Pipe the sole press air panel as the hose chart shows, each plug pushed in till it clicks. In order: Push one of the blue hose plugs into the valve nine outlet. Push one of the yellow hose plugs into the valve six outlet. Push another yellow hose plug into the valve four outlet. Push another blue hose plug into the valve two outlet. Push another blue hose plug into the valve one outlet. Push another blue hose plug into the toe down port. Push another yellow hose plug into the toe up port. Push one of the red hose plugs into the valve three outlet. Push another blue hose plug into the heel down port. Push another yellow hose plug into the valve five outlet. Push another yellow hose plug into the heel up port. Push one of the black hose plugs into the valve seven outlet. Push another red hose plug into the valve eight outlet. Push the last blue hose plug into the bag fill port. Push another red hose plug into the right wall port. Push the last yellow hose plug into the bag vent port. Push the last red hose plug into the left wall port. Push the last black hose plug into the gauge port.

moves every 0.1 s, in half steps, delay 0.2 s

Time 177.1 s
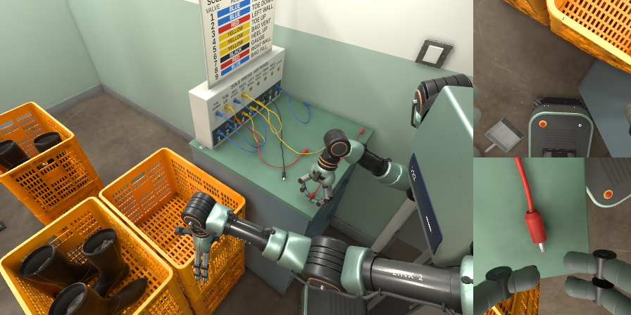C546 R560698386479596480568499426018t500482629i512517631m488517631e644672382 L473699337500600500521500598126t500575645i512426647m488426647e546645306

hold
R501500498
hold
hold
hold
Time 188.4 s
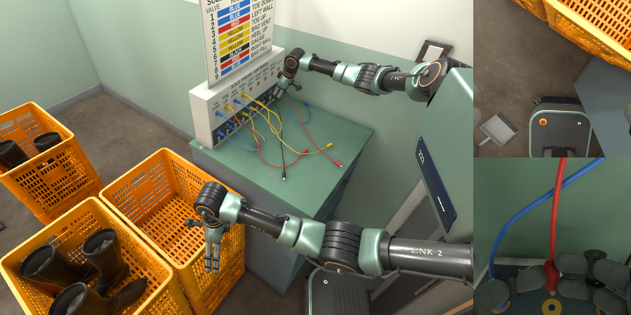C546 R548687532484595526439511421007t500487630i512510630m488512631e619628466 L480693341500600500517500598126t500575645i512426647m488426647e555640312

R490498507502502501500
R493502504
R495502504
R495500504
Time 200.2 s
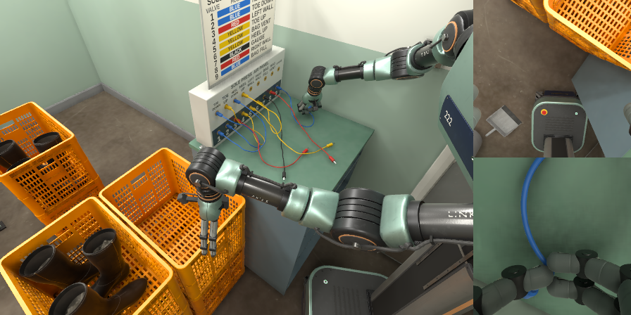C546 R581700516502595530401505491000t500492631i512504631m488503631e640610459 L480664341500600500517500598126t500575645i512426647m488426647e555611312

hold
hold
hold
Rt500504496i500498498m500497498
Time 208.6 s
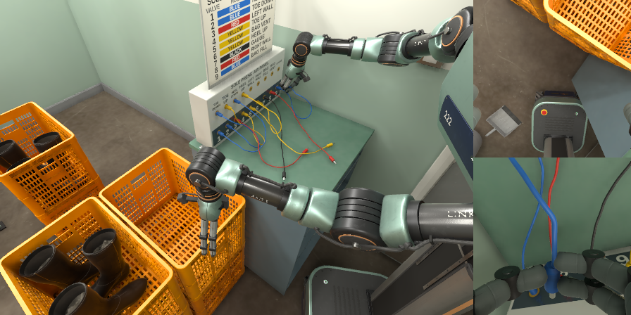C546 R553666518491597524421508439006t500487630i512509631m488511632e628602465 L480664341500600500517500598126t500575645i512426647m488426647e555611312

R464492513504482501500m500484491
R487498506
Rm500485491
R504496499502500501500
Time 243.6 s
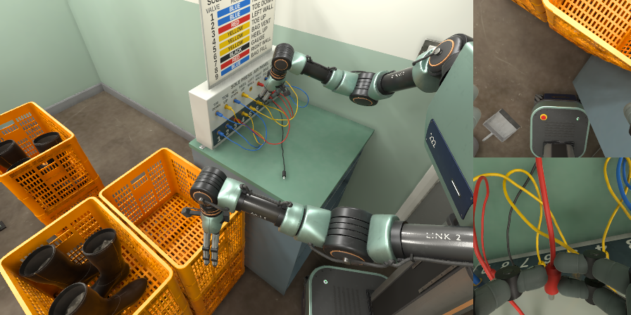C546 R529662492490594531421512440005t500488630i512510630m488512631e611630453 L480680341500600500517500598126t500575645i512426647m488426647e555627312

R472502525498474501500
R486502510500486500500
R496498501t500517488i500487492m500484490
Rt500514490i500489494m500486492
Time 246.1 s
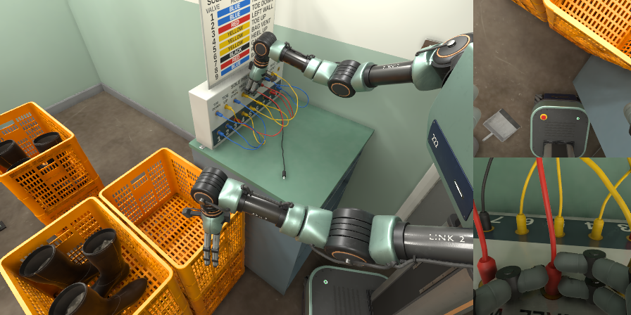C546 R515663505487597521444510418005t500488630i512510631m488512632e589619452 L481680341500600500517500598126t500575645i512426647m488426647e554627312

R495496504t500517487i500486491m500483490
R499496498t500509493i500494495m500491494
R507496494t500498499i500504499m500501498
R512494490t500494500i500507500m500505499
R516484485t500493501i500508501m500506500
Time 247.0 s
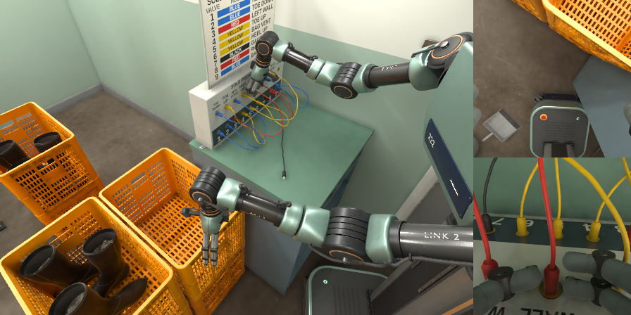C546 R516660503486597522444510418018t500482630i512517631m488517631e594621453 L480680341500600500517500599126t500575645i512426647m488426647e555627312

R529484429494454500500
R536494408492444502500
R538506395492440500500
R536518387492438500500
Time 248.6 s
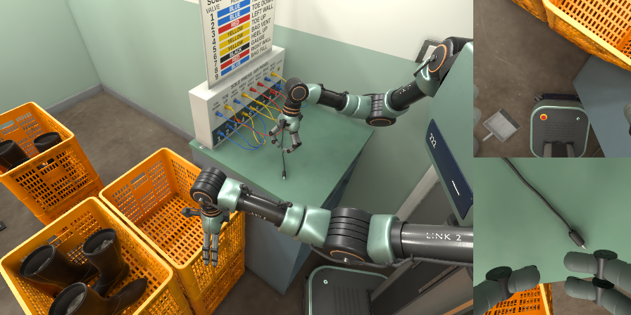C546 R539683430488596476577494436018t500482629i512517630m488517630e623645438 L480680341500600500517500598126t500575645i512426647m488426647e555627312

R506534479498472499500
R503514495498488501500
hold
hold
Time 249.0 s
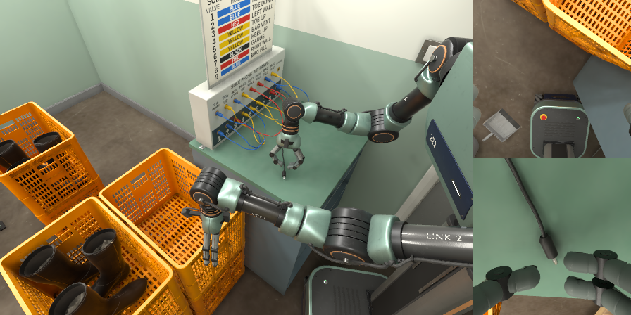C546 R542695421497595470593491464018t500482629i512517630m488517630e622650427 L480680341500600500517500598126t500575645i512426647m488426647e555627312

hold
R501514498502496499500
R502530499502494499500
R501538498
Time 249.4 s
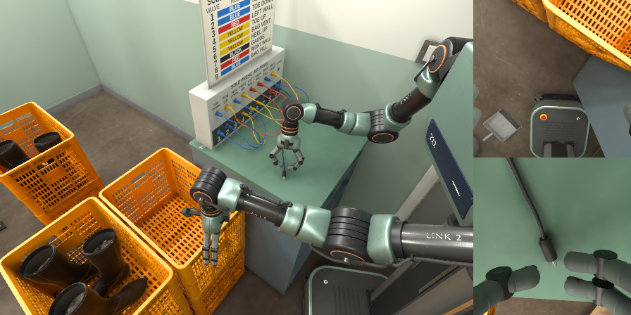C546 R542695421497595469593491465018t500482629i512517630m488517630e622650427 L480680341500600500517500598126t500575645i512426647m488426647e555627312

R502532499500498500500
R501524498
R502516499
R502508499
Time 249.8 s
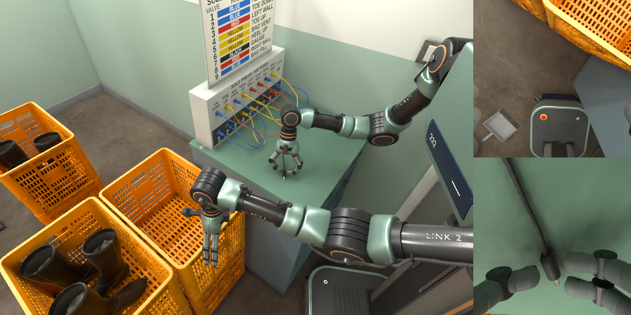C546 R542702421499595470594491468018t500482629i512517630m488517630e621651424 L480680341500600500517500598126t500575645i512426647m488426647e555627312

hold
Ri500500501
hold
Rt500505500i500497501m500496500
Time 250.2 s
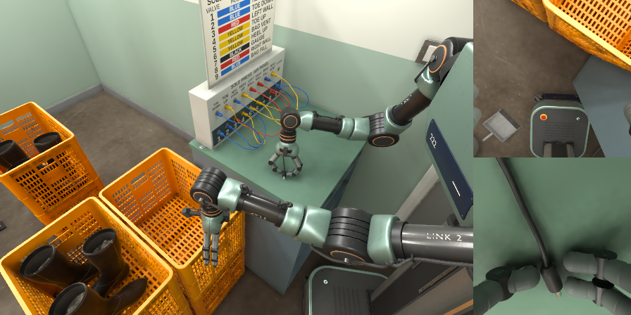C546 R542705421499595470594491468018t500482629i512517630m488517630e621651424 L480680341500600500517500598126t500575645i512426647m488426647e555627312

Ri500496501m500495500
Ri500496501
Rt500504500i500496501m500495500
Rt500498500i500496501m500501500
Ri500496501m500501500
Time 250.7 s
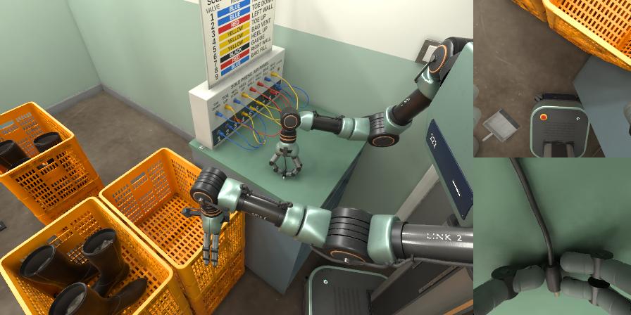C546 R542704421499595470594491468011t500486629i512514630m488514631e621651424 L480680341500600500517500598126t500575645i512426647m488426647e555627312

Rt500499499i500501500m500499499
Rt500504498i500499499m500496498
R501498498t500505498i500499499m500495498
R502486499
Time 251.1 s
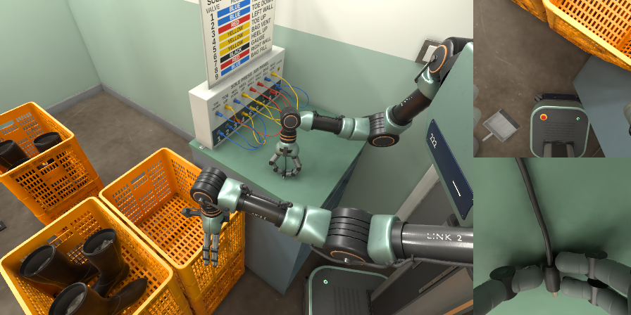C546 R542704421499595470594491468011t500484629i512511630m488514631e621651424 L480680341500600500517500598126t500575645i512426647m488426647e554627312

R502474501i500498499
R506470507502506499500t500504499i500497499
R514470511503514497500t500505498i500496498m500496498
R536464531507528490500m500495498
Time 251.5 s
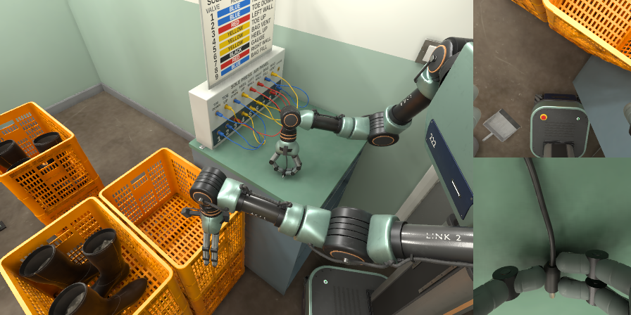C546 R542702421499595470594491468008t500487629i512511630m488512630e621651425 L480680341500600500517500598126t500575645i512426647m488426647e555627312

R560456557513542482500t500506497i500495498m500494498
R578456575517548474500m500494497
R580462581519548472500t500507496i500494497m500493497
R580464587520548469500t500508496i500493497
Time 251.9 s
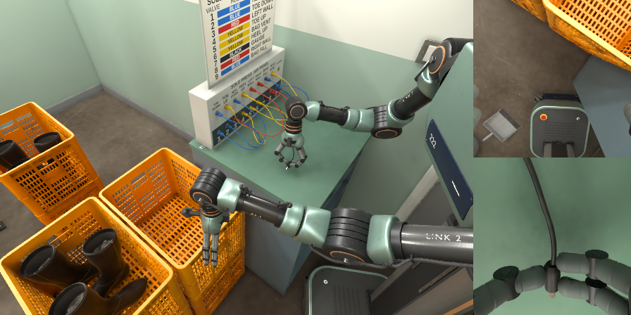C546 R549695428500597476586487450007t500487629i512511630m488512631e628648433 L480680341500600500517500598126t500575645i512426647m488426647e555627312

R576468588525546470500m500492496
R569470588527544469500t500509495i500493496
R570470592529544471500i500492495m500491495
R565468596530544473500t500510494
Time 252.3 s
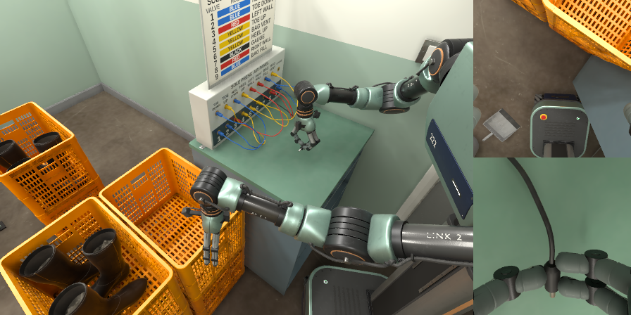C546 R565688446514598488561482423007t500487629i512511630m488512631e636635450 L480680341500600500517500598126t500575645i512426647m488426647e554627312

R562470599533542476500i500491495m500490495
R556470600536542479500
R552468606539540483500t500511493m500489494
R542466609540540488500t500512493i500490494
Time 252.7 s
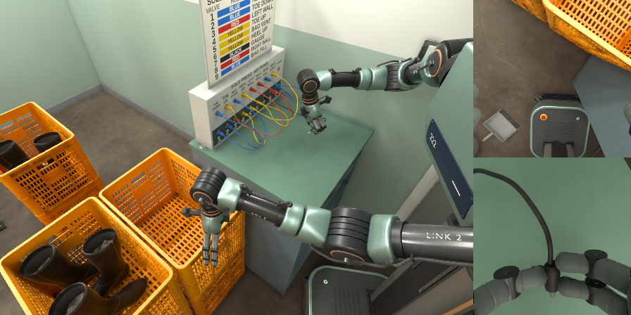C546 R578683466531595501531491405007t500487629i512511630m488512631e640621462 L480680341500600500517500598126t500575645i512426647m488426647e554627312

R534466611540538495500
R524466612540536501500
R512464613540534509500t500513491i500489493m500488493
R496462614537534520500
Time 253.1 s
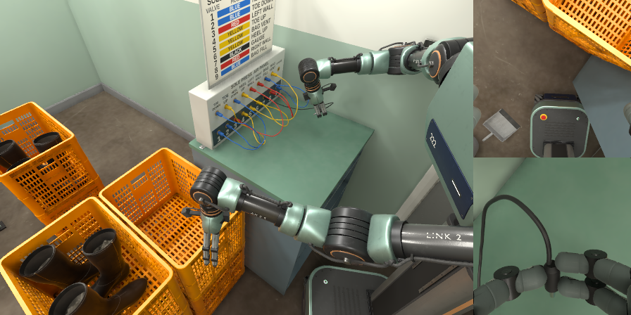C546 R587677489542590516503516401007t500487630i512511630m488512631e640609469 L480680341500600500517500598126t500575645i512426647m488426647e554627312

R482462609534532530500t500514491m500487493
R464462606528532540500
R449464596524530547500t500516490i500488493m500486492
R434466588517526551500t500516489
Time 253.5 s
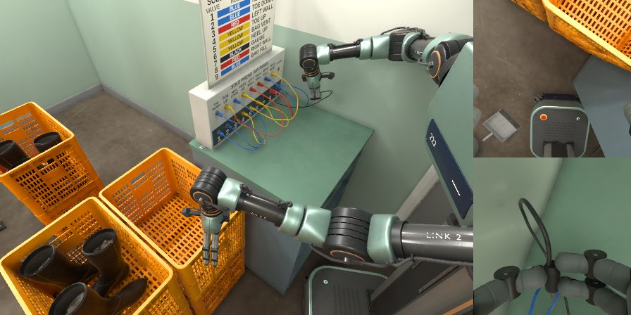C546 R586670513536589529476539411007t500487630i512510630m488512631e639598473 L480680341500600500517500598126t500575645i512426647m488426647e554627312

R422470581511522553500i500487493m500485492
R412478569504510549500t500517488i500486492m500484491
R409482558498500544500
R428490540498494530500t500518487i500485491m500483490
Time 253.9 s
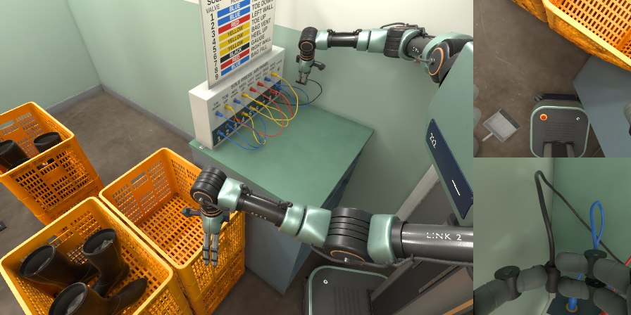C546 R573663533512593535446535424006t500488630i512510631m488512631e635599473 L480680341500600500517500598126t500575645i512426647m488426647e555627312

R456498521500494515500
R478500504502496506500
hold
Rt500515490i500488493m500486492
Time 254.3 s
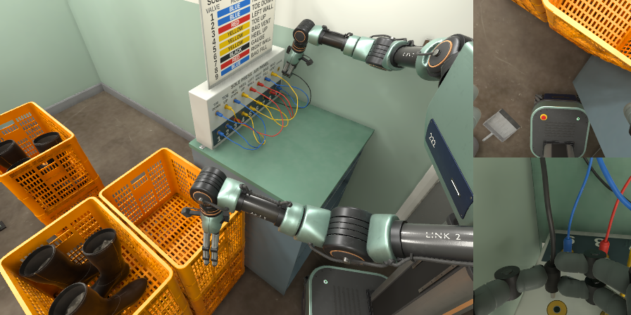C546 R558662543491594533440522423006t500488630i512510631m488512631e624607470 L480680341500600500517500598126t500575645i512426647m488426647e555627312

hold
hold
R501498498
R496496501
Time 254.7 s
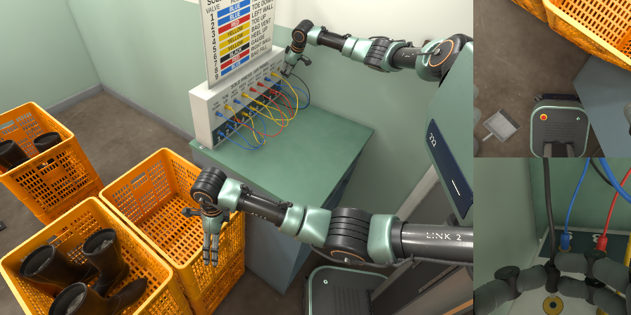C546 R557662543490594534440522423006t500488630i512510631m488512631e623608470 L480680341500600500517500598126t500575645i512426647m488426647e555627312

R488492510497500497500
R484492511494500495500
R485496506t500516489i500487492m500485492
R491500505t500515490i500488493m500486492
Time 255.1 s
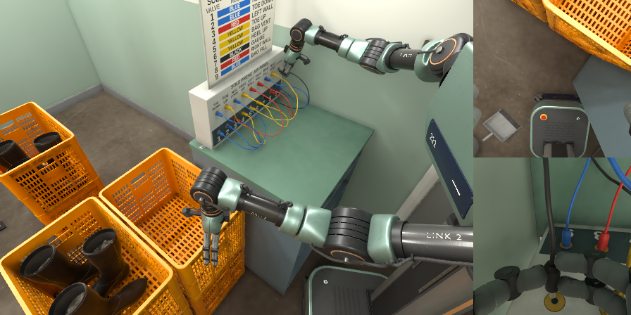C546 R555661545491594532440521423006t500488630i512510631m488512631e619608469 L480680341500600500517500598126t500575645i512426647m488426647e555627312

R497502503
R497502503
R495500504
R490496507
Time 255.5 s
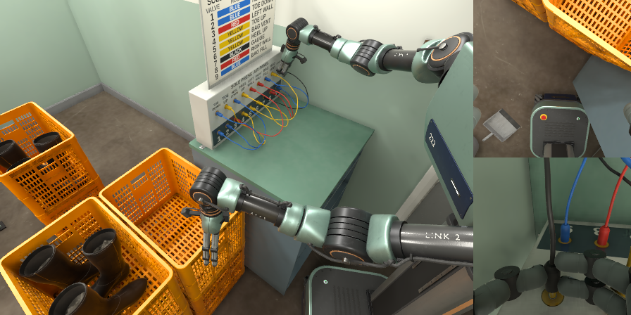C546 R553662546492595531441521422006t500487630i512510631m488512631e611608468 L480680341500600500517500598126t500575645i512426647m488426647e555627312

R490496507
R486496510t500516489i500487492m500485491
R486496510t500518487i500486491m500484490
R484494511502500501500t500519486i500484490m500482489
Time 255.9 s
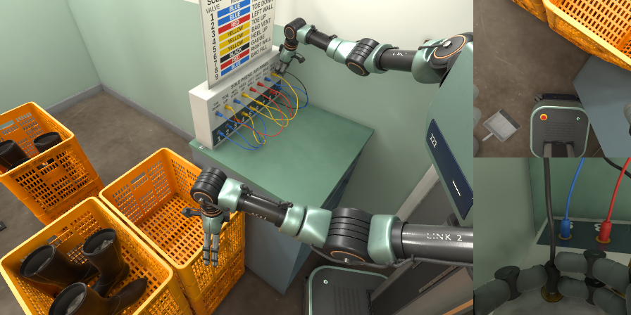C546 R551662548492595531441521422006t500488630i512510631m488512632e606607467 L480680341500600500517500598126t500575645i512426647m488426647e555627312

R482496511t500520485i500483489
R482496511
Rm500481488
hold
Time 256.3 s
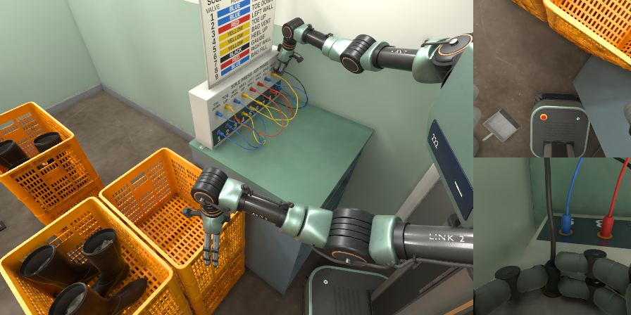C546 R550662549493595531441521422006t500488630i512510631m488512632e599604466 L481680341500600500517500598126t500575645i512426647m488426647e554627312

hold
hold
R495496504i500484489m500481489
R499496498t500514490i500489492m500486492
R507496494t500503496i500499496m500497496
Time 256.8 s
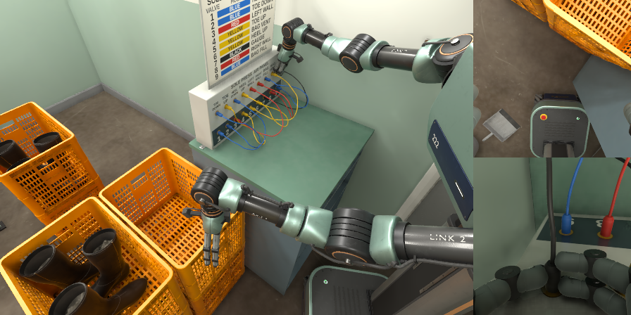C546 R550662549493595531441521422006t500488630i512510631m488512632e598603466 L481680341500600500517500598126t500575645i512426647m488426647e554626312

R510496491t500495500i500506499m500504499
R514486483t500494500i500507500m500505499
R516474477t500493501i500507501m500506500
R518466476i500503500m500503500
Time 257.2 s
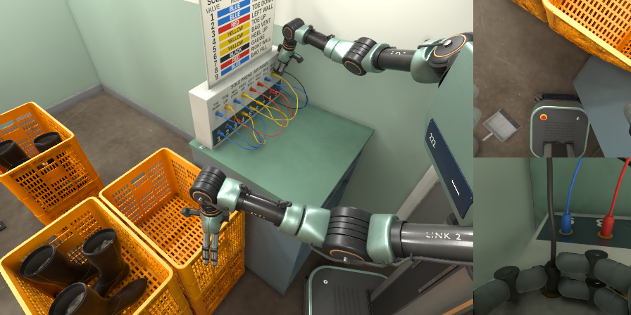C546 R550663549492594532441521422008t500487629i512512630m488512630e604607467 L480680341500600500517500599126t500575645i512426647m488426647e554627312

R516466475498502501500t500499500i500501500
R513460465496502499500
R513456452495504497500
R511456438494504495500t500501500
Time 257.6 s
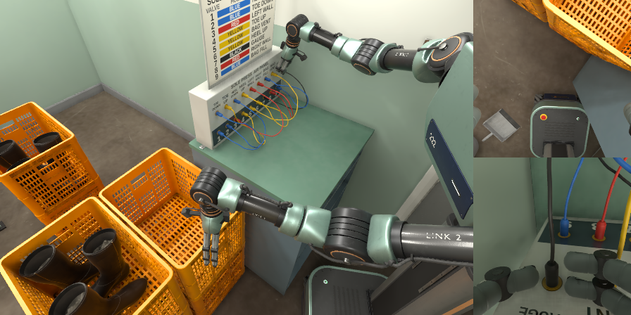C546 R553657545492594532440521423019t500481630i512517630m488517630e613608469 L480680341500600500517500598126t500575645i512426647m488426647e555627312

R510462433495504497500
R507476452
hold
R503498495
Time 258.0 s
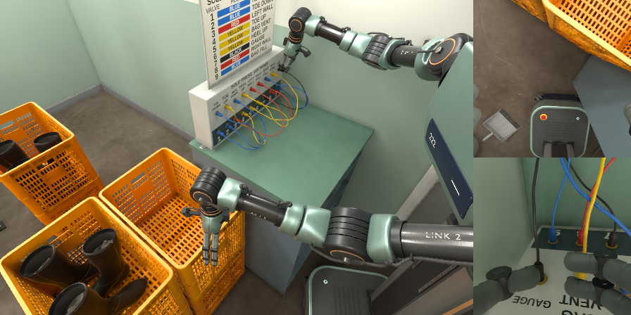C546 R554649534495595529439520424018t500482629i512517630m488517630e622605471 L480680341500600500517500598126t500575645i512426647m488426647e555627312

hold
R500498494t500495500i500504500m500504500
R499494475t500487500i500513500m500513500
R496490451502500501500t500483505i500519508m500520508
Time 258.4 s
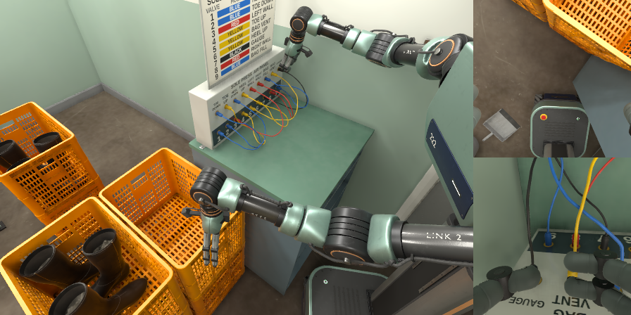C546 R554649532495596529438520424018t500482629i512517630m488517630e624604472 L480680341500600500517500598126t500575645i512426647m488426647e555627312

R488488422505502503500t500484508m500516508
R481488397506502507500i500511507m500511507
R477490384509502508500m500504502
R477492384509502510500
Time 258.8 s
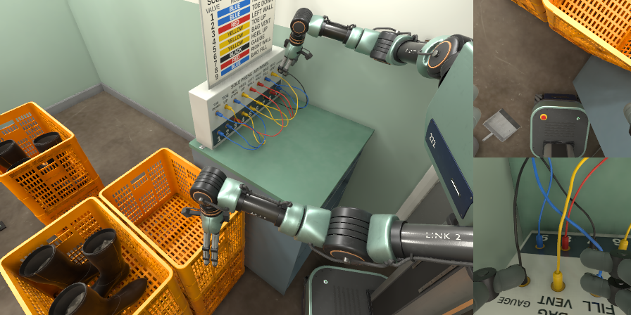C546 R553648523495595530438521424050t500466634i512534636m488534636e628602473 L480680341500600500517500598126t500575645i512426647m488426647e555627312

R475492386510500512500
R475492384510498514500
R477492386510496514500
R478494390510494514500
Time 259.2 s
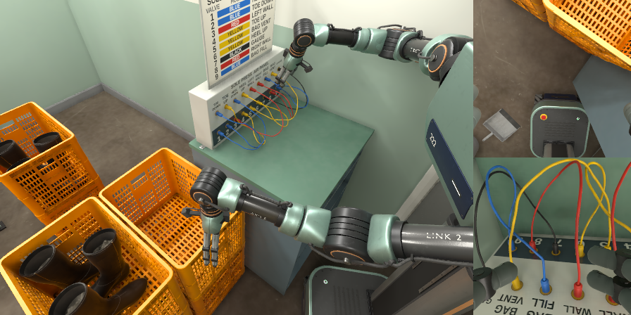C546 R547646500489592537436522427059t500461638i512538639m488538639e633600473 L480680341500600500517500598126t500575645i512426647m488426647e554627312

R484492411510494514500
R490492436507496510500t500499500
R499494467504498505500
hold
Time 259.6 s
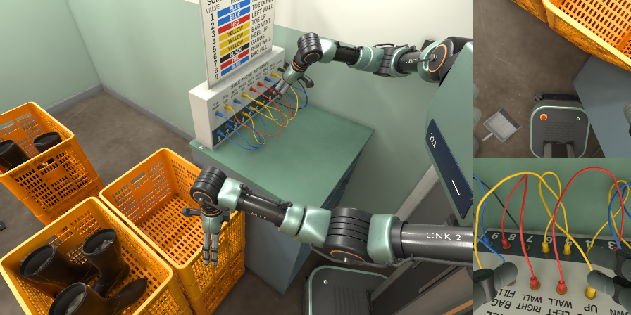C546 R542645479478587543436521426059t500461638i512538639m488538639e630614467 L480680341500600500517500598126t500575645i512426647m488426647e555627312

hold
R502498499
hold
hold
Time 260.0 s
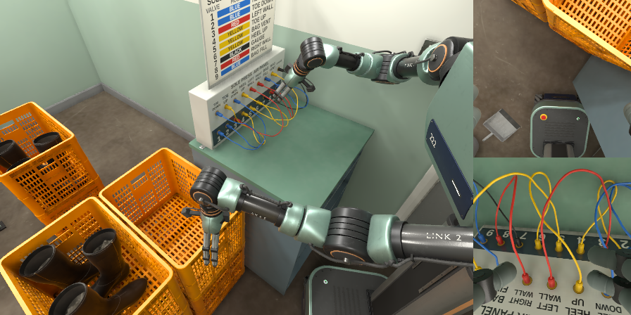C546 R541645475476586545436521426060t500461638i512538639m488538639e630618465 L480680341500600500517500598126t500575645i512426647m488426647e555627312

hold
hold
hold
hold
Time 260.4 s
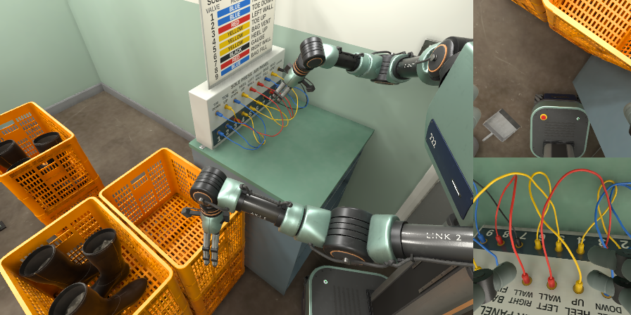C546 R541645475476586545436521426060t500461638i512538639m488538639e629618465 L480680341500600500517500598126t500575645i512426647m488426647e555627312

hold
hold
hold
hold
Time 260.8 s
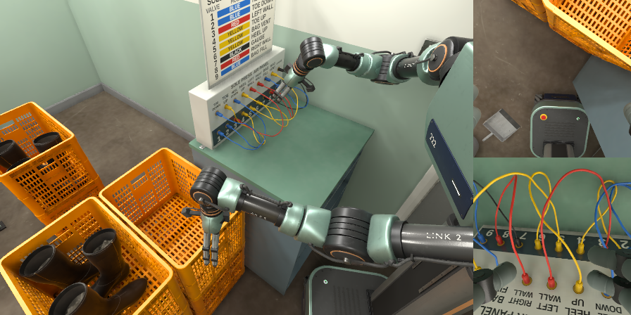C546 R541645475476586544436521426060t500461638i512538639m488538639e629618465 L480680341500600500517500598126t500575645i512426647m488426647e555627312

hold
hold
hold
hold
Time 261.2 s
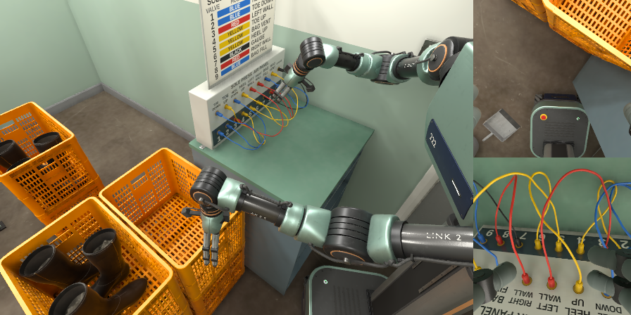C546 R541645475476586545436521426060t500461638i512538639m488538639e629618465 L480680341500600500517500598126t500575645i512426647m488426647e555627312

done
